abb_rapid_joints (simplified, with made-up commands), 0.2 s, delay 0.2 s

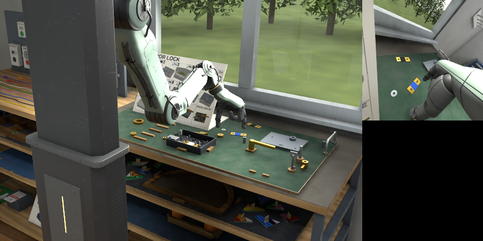R joints -7 25 80 -34 -89 62, 701 -30 66, 0 0 -100, 51 -86 0, 60, tips 20 2 149, 20 110 152, 8 52 89, -13 48 80. Torso joints 732. Base. Camera -800 -758 735, 78 51 -37, 55 -83 1
MoveAbsJ [-7.0,25.0,79.9,-33.6,-88.6,62.5], v10, fine, tool0;
g_MoveTo 60.1;
Set_thumb [19.6,1.8,149.1];
Set_index [19.6,109.5,152.0];
Set_middle [8.1,52.4,89.4];
Set_ring [-13.4,48.3,79.5];
Set_torso [731.8];
Set_base [0.0,0.0,0.0];

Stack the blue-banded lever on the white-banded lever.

MoveAbsJ [-4.9,28.8,70.3,-34.9,-85.2,68.4], v200, fine, tool0;
g_MoveTo 43.9;
Set_thumb [19.6,15.6,141.5];
Set_index [19.6,100.5,148.0];
Set_middle [8.0,52.5,89.7];
Set_ring [-13.4,48.3,79.7];
